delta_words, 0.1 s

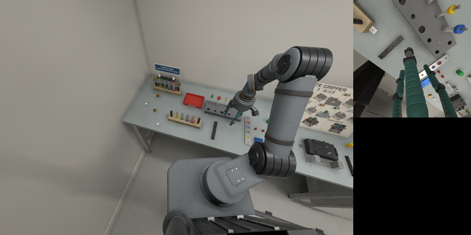R 350 708 447, -1 100 0, 27 1 96, 75. Camera 824, 0 84 54, 100 0 0

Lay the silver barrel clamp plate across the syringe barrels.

R right 52 down 6 near 10 ccw 8 tipright 1
